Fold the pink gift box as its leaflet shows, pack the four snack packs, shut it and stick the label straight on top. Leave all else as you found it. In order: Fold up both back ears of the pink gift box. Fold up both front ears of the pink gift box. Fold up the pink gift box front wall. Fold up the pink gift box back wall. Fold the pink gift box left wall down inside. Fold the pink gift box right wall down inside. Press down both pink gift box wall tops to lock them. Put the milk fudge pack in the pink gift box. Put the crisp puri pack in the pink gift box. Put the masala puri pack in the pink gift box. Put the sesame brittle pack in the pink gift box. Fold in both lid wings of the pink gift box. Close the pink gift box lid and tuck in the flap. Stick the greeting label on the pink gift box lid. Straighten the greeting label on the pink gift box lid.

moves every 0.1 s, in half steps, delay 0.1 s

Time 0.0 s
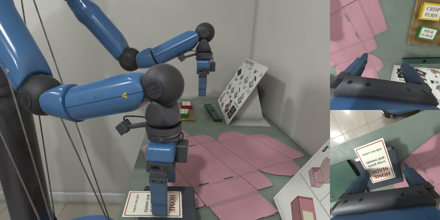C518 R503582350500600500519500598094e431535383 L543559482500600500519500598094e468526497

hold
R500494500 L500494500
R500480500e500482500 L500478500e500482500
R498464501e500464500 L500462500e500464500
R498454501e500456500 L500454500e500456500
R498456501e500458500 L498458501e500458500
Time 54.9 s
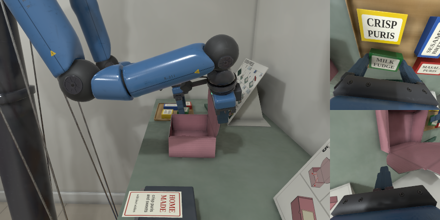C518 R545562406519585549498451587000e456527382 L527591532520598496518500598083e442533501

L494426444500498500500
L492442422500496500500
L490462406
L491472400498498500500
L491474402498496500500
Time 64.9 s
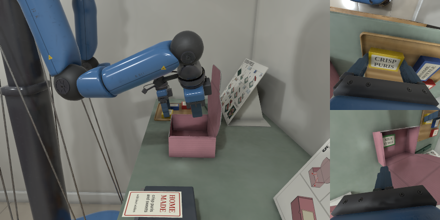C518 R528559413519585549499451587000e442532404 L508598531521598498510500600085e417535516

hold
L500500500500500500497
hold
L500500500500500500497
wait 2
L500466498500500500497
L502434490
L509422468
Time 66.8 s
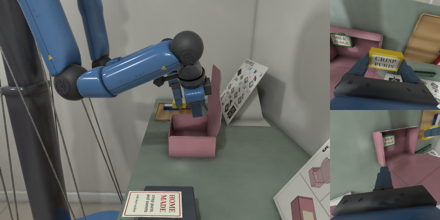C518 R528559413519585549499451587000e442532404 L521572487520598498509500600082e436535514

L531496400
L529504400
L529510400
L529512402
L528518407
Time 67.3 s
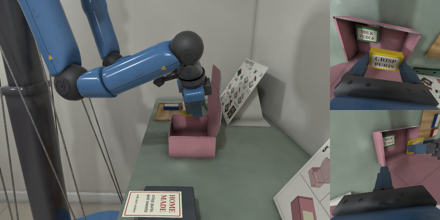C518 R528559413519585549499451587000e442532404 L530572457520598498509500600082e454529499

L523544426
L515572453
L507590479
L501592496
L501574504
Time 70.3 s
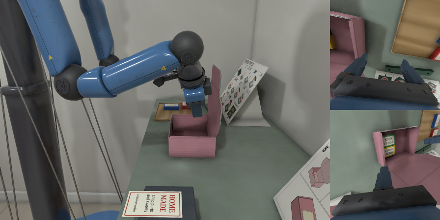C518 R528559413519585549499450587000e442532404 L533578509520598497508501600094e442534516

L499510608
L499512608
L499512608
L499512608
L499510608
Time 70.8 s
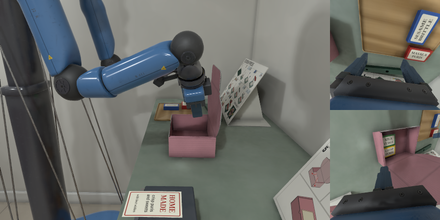C518 R528559413519585549499450587000e442532404 L533581542520598497508501600094e444533522

L498510606
L499510599502500500500
L499508583
L500506563
L499504533
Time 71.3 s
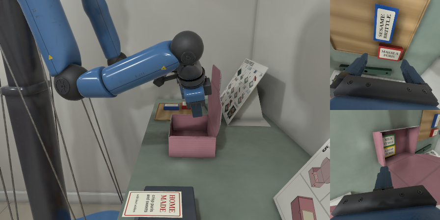C518 R528559413519585549499451587000e442532404 L532584567521598498508501600094e450531530

hold
hold
L500498498
hold
hold
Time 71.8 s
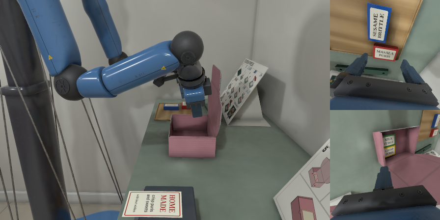C518 R528559413519585549499450587000e442532404 L532584568521598498508500600094e450531530

L512532498500498500500
L519564495500496500500
L514566496
L506552499
L500530500
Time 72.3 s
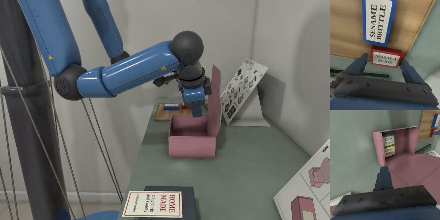C518 R528559413519585549499451587000e442532404 L535596567520598498506500600094e452530531

hold
hold
L500498500500500500497
hold
hold
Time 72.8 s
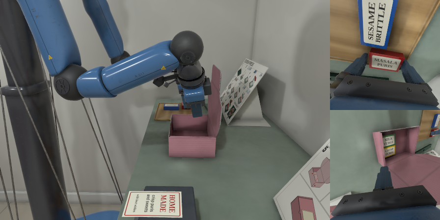C518 R528559413519585549499450587000e442532404 L535598567520598498506500600094e453530531

hold
hold
L498498500500500500497
hold
L500500500500500500497
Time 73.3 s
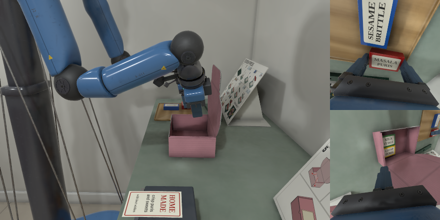C518 R528559413519585549499451587000e442532404 L535598567520598498506500600088e453530531

hold
L500500500500500500497
hold
L500500500500500500497
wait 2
L499464496
L500430488500500500497
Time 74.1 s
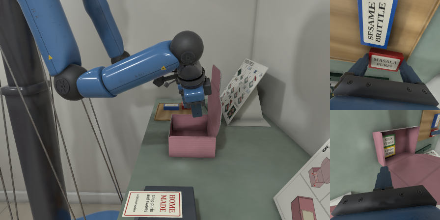C518 R528559413519585549499451587000e442532404 L535598567520598498506500600084e453530531

L500422460
L499434427
L499454405
L500474395
L499484391
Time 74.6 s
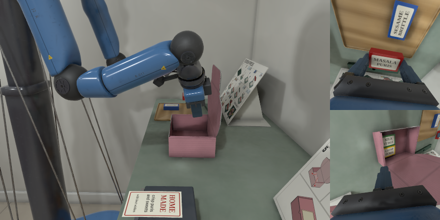C518 R528559413519585549499451587000e442532404 L535581550520598499506500600084e448532526

L499486391498502500500
L499486391
L499484391
L499486391
L499486391
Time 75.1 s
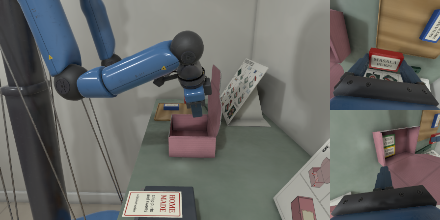C518 R528559413519585549499451587000e442532404 L535577520520598498507500600084e444533519

L501484391
L501484391500502500500
L499486393
L501488392
L503496392
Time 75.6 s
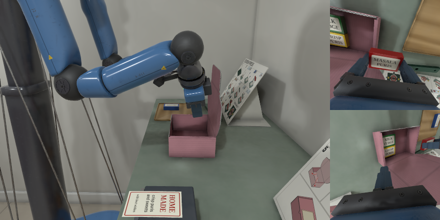C518 R528559413519585549499451587000e442532404 L535573490520598499508499600084e447533513

L506508394
L507536414498502500500
L507566438
L503588469
L501594492
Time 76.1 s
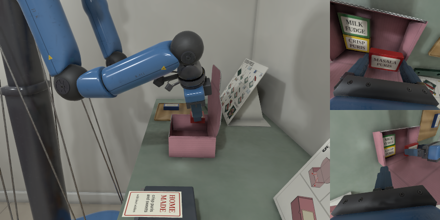C518 R528560413519585549499451587000e442532404 L536583467520598499508500600084e453530504

L500580502
L501556504498500498505
L501528504
L498508502
hold
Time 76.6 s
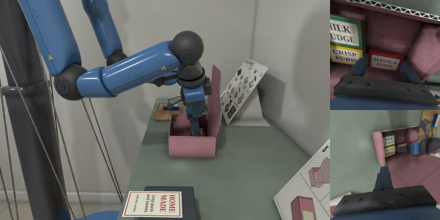C518 R528559413519585549499451587000e442532404 L536599467520598498508501600086e454530504

hold
hold
L500464500
L500424500
L499402504
L494402515502498500505
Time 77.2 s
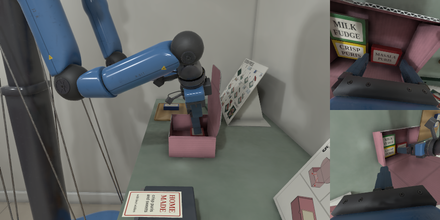C518 R528560413519585549499450587000e442532404 L536591467521598497508501600089e453530504

L489434536502484500500
L485472559500470502500
L481494574500462502500
L480502580500460500500
L478504580500462500500
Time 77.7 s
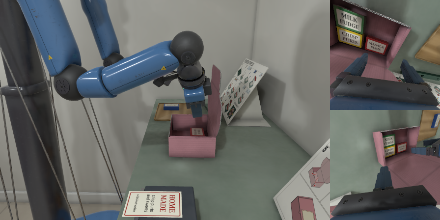C518 R528559413519585549499450587000e442532404 L533576478520598502489500599094e448532508

L478504580500462500500
L478504578500462500500
L478506578502462500500
L478506580502462502500
L478508580500462502500
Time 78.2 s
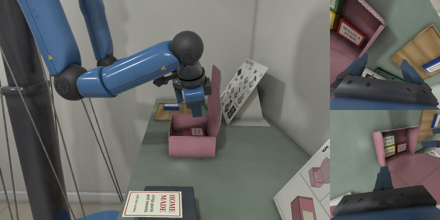C518 R528559413519585549499450587000e442532404 L527577501519598509454501589094e440534514

L478508578500462500500
L478508578502462500500
L478508578502462500500
L478508578500462500500
L478508578500462500500
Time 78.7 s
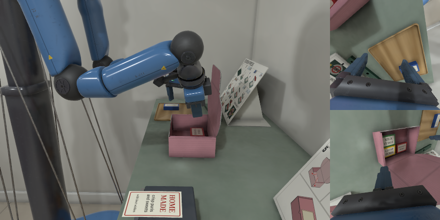C518 R528559413519585549499450587000e442532404 L521580523514598515425500566094e434535517

L478508578502462500500
L478508578502462500500
L478508578500462500500
L478508578500462500500
L478508576502462500500
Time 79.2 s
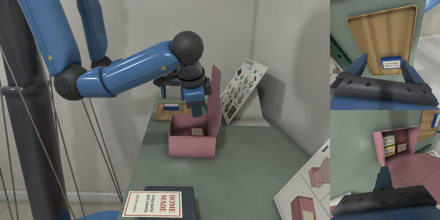C518 R528559413519585549499450587000e442532404 L515582544508598518406501535094e433535519

L480508568502466502500
L484506555500474502500
L491502532500486500500
hold
hold
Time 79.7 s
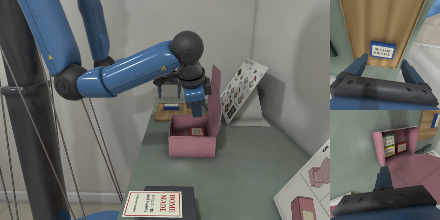C518 R528559413519585549499451587000e442532404 L511584561502598520400500509094e435535521

hold
L500500500
L502506500
L510534500500498500500
L516560499
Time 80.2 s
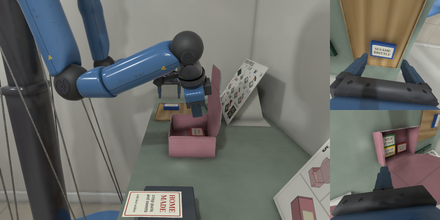C518 R528559413519585549499450587000e442532404 L511585560502598520400500509094e435535521

L512564500
L506552499
L502528500
hold
hold
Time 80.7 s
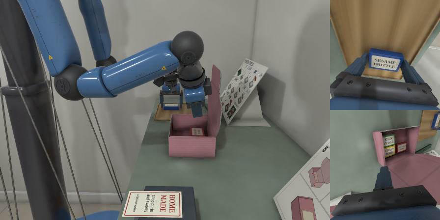C518 R528560413519585549499451587000e442532404 L513598561502598520400500508094e437534521

L498500500500500500497
hold
L500500500
hold
L500498500500500500497
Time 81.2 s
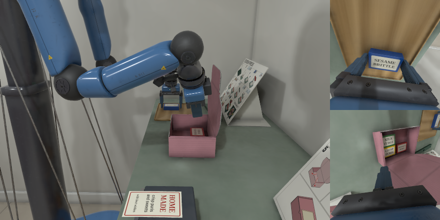C518 R528559413519585549499451587000e442532404 L513598561502598520400500508091e437534521

hold
L500500500500500500497
hold
L500500500500500500497
hold
L500500500500500500497
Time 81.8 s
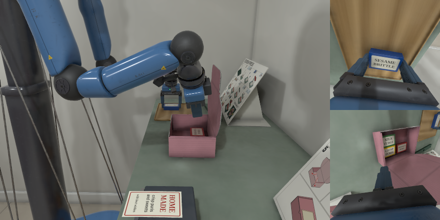C518 R528559413519585549499451587000e442532404 L513598561502598520400500508084e437534521

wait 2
L499464496
L500432490500502500497
L502428473500510500500
L503440457500520500500
L505458444500530500500
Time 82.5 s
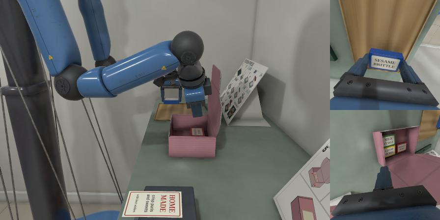C518 R528559413519585549499451587000e442532404 L514587558503598520401500511084e436535521

L506476436500534500500
L507484430500536500500
L507488426500538500500
L507488426500538500500
L507488426500536500500
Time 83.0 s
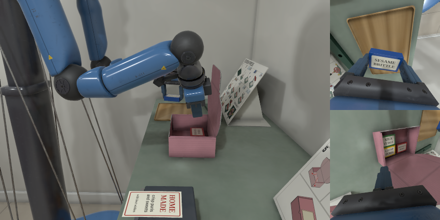C518 R528559413519585549499451587000e442532404 L515580540509598519409500542084e431535518

L506488424498536500500
L508488424498536500500
L509488426500536500500
L507488426500538500500
L507488426498538500500
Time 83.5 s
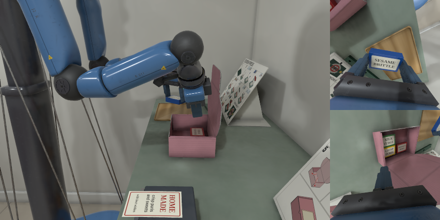C518 R528559413519585549499451587000e442532404 L517577519515598515429500571084e430535517

L506488424498536500500
L506488424500536500500
L506488424500538500500
L506488424498538500500
L506490424498536500500
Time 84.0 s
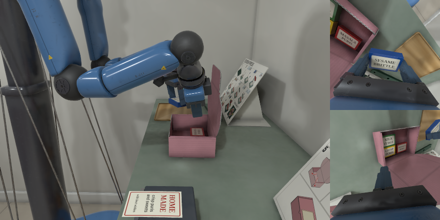C518 R528559413519585549499451587000e442532404 L519574498519598509459500591084e434535516

L506494424500536500500
L505498426500536500500
L505504426498536500500
L503514431498536500500
L503540445500528500500
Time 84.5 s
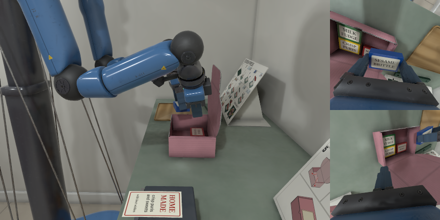C518 R528559413519585549499451587000e442532404 L521573477520598501493500600084e439534511

L502566461500518500500
L501584480
L499590496
L498576502
L498554502498500498505
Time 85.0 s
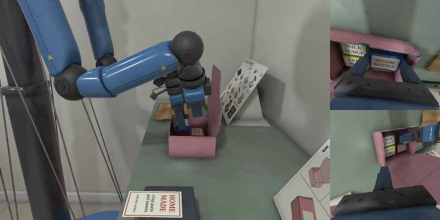C518 R528559413519585549499451587000e442532404 L521591468520598499508500600084e441534509

L500528502
L498508502500500500500
hold
hold
hold
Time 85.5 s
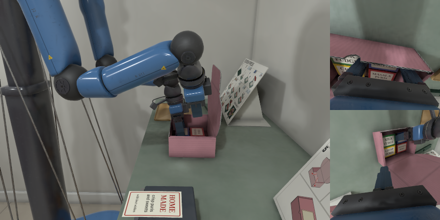C518 R528559413519585549499450587000e442532404 L521599468521598498508500600089e440534510

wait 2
R520502485 L500464500
R542506471 L500426500
R555506465 L503404504
R560508466 L508400511498500500460
R553506479498498500500 L526418536488502502460
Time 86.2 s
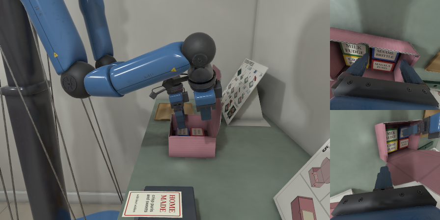C518 R535561408519585549499450587000e450529401 L521585468521598498508500600089e440534510

R540504494 L542444564477504506460
R523500503 L551462581470506505500
L556468586470506505460
L556470584472506504460
L555470580472506504460
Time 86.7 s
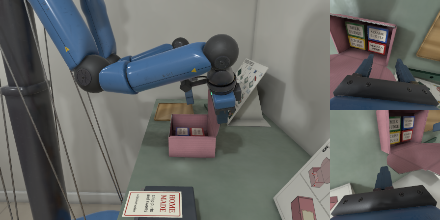C518 R545562406518585549498451587000e458525399 L533570485517596477512522597056e446533514

L560470572470506505460
L564472561472504504460
L558478533478504503465
L547486505484502501500
L526494496
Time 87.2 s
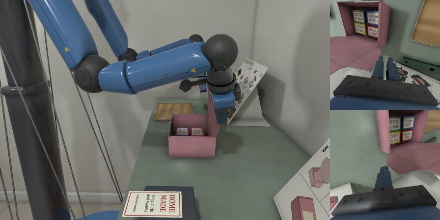C518 R545562406519586548498451587000e458526399 L549562502511587452515547587008e464527522

L506498497498500500500
hold
hold
hold
hold
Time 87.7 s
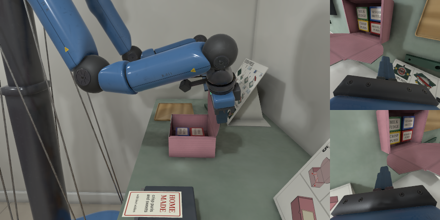C518 R544562406519585548498451587000e458526399 L552562502511585448516550585000e468525523

hold
hold
hold
R500500500
R502500500
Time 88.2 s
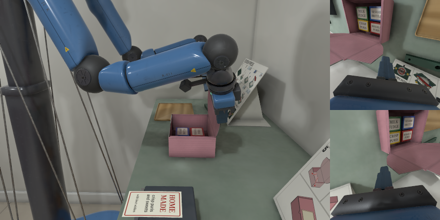C518 R545562406519586548498451587000e458526399 L552562502511585448516550585000e468525523

hold
hold
hold
R506500509 L504498489
R511500517 L507500479
R509500517 L505500479
